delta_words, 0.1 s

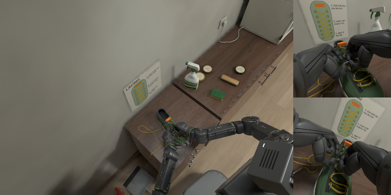R 60 1215 443, -47 88 6, -51 -33 80, 0, tips 15 32 90, 16 44 92, 6 37 57, -8 34 51, -18 34 46. L 45 1214 432, 38 76 52, 56 26 -79, 5, tips 15 -27 91, 15 -52 92, 5 -37 61, -8 -35 54, -18 -32 48. Base. Camera 1295, -9 86 50, 99 10 0

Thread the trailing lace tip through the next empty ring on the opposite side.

R right 2 up 3 away 2 tipaway 3 ccw 3 tipright 6t500502499i500497499m500500500r500500500l500500500 L left 5 up 9 near 7 tipaway 2 tipright 3 open 1t500500500i500500500m500500501r500500501l500500501 B500500500
